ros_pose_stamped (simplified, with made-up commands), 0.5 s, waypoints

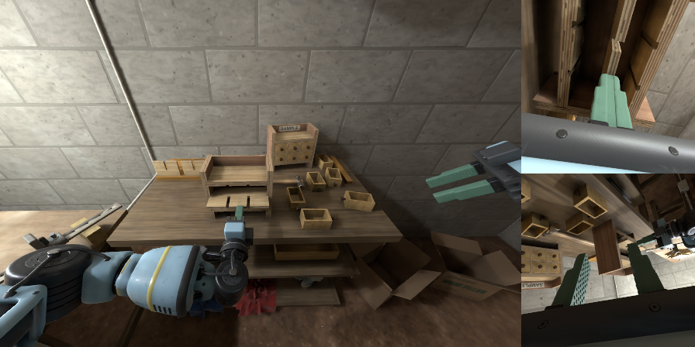R 476 -382 1097, 31 63 -71, -89 45 1, 44. L 585 55 927, 100 -2 0, 0 0 100, 0. Base. Head -1 35. Camera 201 -2 1331, 82 -2 -57, -2 -100 0
right_pose: {position: {x: 0.4764, y: -0.3816, z: 1.0970}, orientation: {x: -0.485, y: 0.788, z: 0.202, w: 0.321}}
right_gripper: {position: 0.0438}
left_pose: {position: {x: 0.5853, y: 0.0554, z: 0.9270}, orientation: {x: 0.505, y: 0.496, z: 0.494, w: 0.504}}
left_gripper: {position: 0.0000}
base: {forward: 0.0000, left: 0.0000, turn_left: 0.000}
head: {pan: -0.020, tilt: 0.603}

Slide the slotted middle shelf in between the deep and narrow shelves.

right_pose: {position: {x: 0.4764, y: -0.3814, z: 1.0971}, orientation: {x: -0.487, y: 0.787, z: 0.203, w: 0.321}}
left_pose: {position: {x: 0.5982, y: 0.0557, z: 0.9269}, orientation: {x: 0.505, y: 0.496, z: 0.494, w: 0.504}}
base: {forward: 0.0007, left: 0.0002, turn_left: 0.000}
